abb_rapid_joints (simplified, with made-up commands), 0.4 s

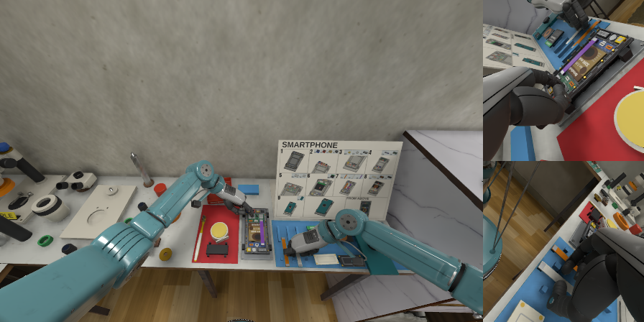R joints 30 46 -57 93 86 -55 -70, 352 -176 0, 0 4 -100, -6 100 4, 5, tips 18 33 106, 18 62 108, 7 44 67. L joints 43 4 -33 55 60 -75 -75, 491 35 30, 0 -3 -100, 5 100 -3, 0, tips 33 -78 95, 29 -110 121, 5 -40 64. Torso joints 369. Base. Camera 129 3 646, 72 2 -70, 3 -100 0
T_ROB_R: MoveAbsJ [30.4,45.8,-57.5,92.9,86.3,-54.5,-70.5], v10, fine, tool0;
T_ROB_R: g_MoveTo 5.0;
T_ROB_R: Set_thumb [17.6,32.6,105.7];
T_ROB_R: Set_index [17.9,61.6,107.8];
T_ROB_R: Set_middle [6.6,43.5,67.4];
T_ROB_L: MoveAbsJ [42.9,3.9,-32.9,54.6,59.9,-74.7,-75.2], v10, fine, tool0;
T_ROB_L: g_MoveTo 0.0;
T_ROB_L: Set_thumb [32.9,-78.3,94.5];
T_ROB_L: Set_index [28.9,-110.0,121.0];
T_ROB_L: Set_middle [5.2,-40.4,64.1];
Set_torso [368.9];
Set_base [0.0,0.0,0.0];

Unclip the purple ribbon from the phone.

T_ROB_R: MoveAbsJ [38.0,40.8,-58.5,93.8,84.5,-63.1,-57.2], v150, fine, tool0;
T_ROB_R: g_MoveTo 5.1;
T_ROB_R: Set_thumb [17.6,32.6,106.7];
T_ROB_R: Set_index [17.3,61.6,107.7];
T_ROB_R: Set_middle [6.6,43.7,72.9];
T_ROB_L: MoveAbsJ [43.0,3.5,-33.9,54.0,58.3,-74.1,-74.6], v20, fine, tool0;
T_ROB_L: Set_thumb [33.2,-78.7,94.5];
T_ROB_L: Set_index [26.8,-106.3,123.0];
T_ROB_L: Set_middle [5.2,-40.4,64.0];
Set_base [-0.1,0.0,0.0];
